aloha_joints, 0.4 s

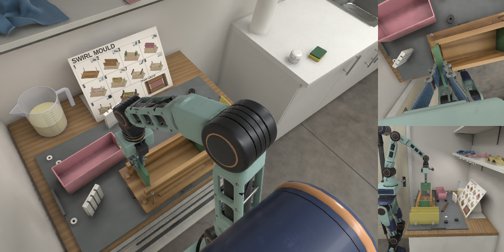R joints 11 11 20 121 -4 49 11, 410 48 208, 0 0 -100, 1 -100 0, 11. Torso joints 448. Base. Camera -1 222 1052, 42 -39 -82, -60 -80 8
[0.191, 0.184, 0.342, 2.109, -0.076, 0.864, 0.187, 0.08, 0.448, 0.000, 0.000, 0.000]

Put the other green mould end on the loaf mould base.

[0.182, 0.191, 0.339, 2.123, -0.093, 0.836, 0.206, 0.00, 0.448, 0.000, 0.000, 0.000]
